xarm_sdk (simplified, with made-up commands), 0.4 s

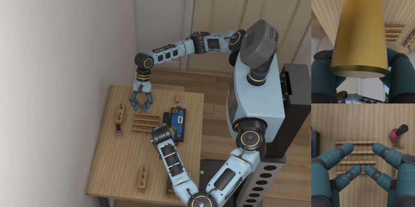R 492 -107 132, 4 56 -83, 100 -5 1, 26, tips 19 -22 132, 19 21 131, -19 9 127, -19 -9 128. L 374 77 202, -2 -51 -86, 100 -4 0, 0, tips 19 3 128, 19 -6 128, -19 -17 131, -19 17 131. Base. Camera 357 877 1606, 4 -56 -82, -100 -7 0
right.set_servo_cartesian([491.5, -106.6, 131.5, 179.3, -33.8, 87.4])
right.set_gripper_position(200)
right.move_thumb(18.9, -21.6, 131.5)
right.move_index(18.6, 20.9, 131.0)
right.move_middle(-18.6, 8.9, 127.5)
right.move_ring(-18.6, -9.1, 127.7)
left.set_servo_cartesian([374.3, 77.3, 202.3, -180.0, 30.5, 87.5])
left.set_gripper_position(0)
left.move_thumb(18.5, 3.4, 127.6)
left.move_index(18.6, -5.9, 128.3)
left.move_middle(-18.6, -17.5, 130.8)
left.move_ring(-18.6, 16.6, 130.8)
base.move(0.0, 0.0, 0.0)

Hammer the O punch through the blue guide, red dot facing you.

right.set_servo_cartesian([378.0, -92.9, 139.3, 180.1, -34.2, 87.4])
right.set_gripper_position(201)
right.move_index(18.6, 20.7, 131.0)
right.move_middle(-18.6, -4.6, 120.6)
right.move_ring(-18.6, 4.6, 120.7)
left.set_servo_cartesian([374.3, 77.6, 203.5, -180.0, 30.1, 87.5])
left.move_thumb(18.3, -16.2, 114.9)
left.move_index(18.6, 24.2, 105.3)
left.move_middle(-18.6, 22.4, 104.9)
left.move_ring(-18.6, -22.3, 105.3)
